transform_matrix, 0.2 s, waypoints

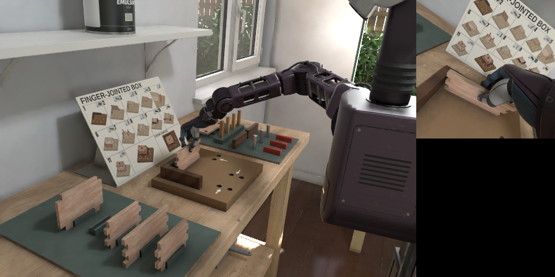R 547 -329 103, 3 18 -98, 98 -18 0, 4, tips 12 30 104, 21 46 106, 5 47 105, -9 36 47, -18 35 43. Base. Camera 149 628 549, 30 -88 -37, -94 -34 5
matrix: 0.174 0.984 0.033 0.547 0.968 -0.177 0.177 -0.329 0.180 0.002 -0.984 0.103; gripper: 0.004; thumb: 0.012 0.030 0.104; index: 0.021 0.046 0.106; middle: 0.005 0.047 0.105; ring: -0.009 0.036 0.047; little: -0.018 0.035 0.043
base: 0.000 0.000 0.000

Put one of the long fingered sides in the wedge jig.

matrix: 0.220 0.973 0.070 0.556 0.960 -0.229 0.163 -0.323 0.175 0.031 -0.984 0.096; gripper: 0.000; thumb: 0.015 0.045 0.099; index: 0.018 0.037 0.103; middle: 0.004 0.041 0.102; little: -0.018 0.034 0.044
base: 0.001 0.000 0.000
